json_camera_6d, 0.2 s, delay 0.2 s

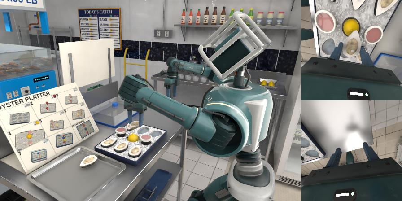R 128 -25 1301, 0 94 34, 56 -28 78, 67. L -79 114 1087, -2 94 33, -89 -17 43, 52. Base. Camera 576, 2 -94 -34
{"right": {"position": [0.128, -0.025, 1.301], "rotation": [-0.828, -0.192, 0.526, 0.560, -0.279, 0.780], "gripper": 0.067}, "left": {"position": [-0.079, 0.114, 1.087], "rotation": [-0.458, 0.288, -0.841, -0.889, -0.169, 0.426], "gripper": 0.052}, "base": [0.000, 0.000, 0.000]}

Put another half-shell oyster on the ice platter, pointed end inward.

{"right": {"position": [0.129, -0.025, 1.301], "rotation": [-0.828, -0.192, 0.526, 0.560, -0.279, 0.780], "gripper": 0.067}, "left": {"position": [-0.042, 0.111, 1.136], "rotation": [-0.466, 0.297, -0.833, -0.885, -0.167, 0.435], "gripper": 0.046}, "base": [0.000, 0.000, 0.000]}
